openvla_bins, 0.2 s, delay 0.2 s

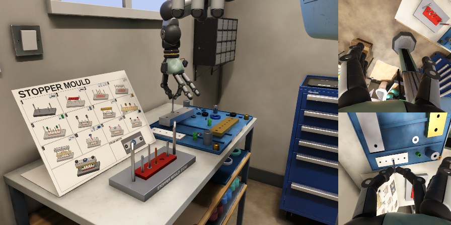R 15 -69 1023, 4 96 27, 81 13 -57, 3, tips 0 -11 145, 23 101 131, 0 10 147, -23 95 136. L 45 -149 370, -1 95 31, 15 -30 94, 126, tips 0 76 145, 23 -74 147, 0 -74 147, -23 -74 147. Base. Camera 418, 1 -95 -31

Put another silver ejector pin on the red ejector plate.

120 136 92 123 130 123 0 128 128 128 128 128 128 128 128 128 128 128 128 128 128 128 128 128 128 255 128 128 128 128 128 128 128 128 128 128 128 128 128 128 128
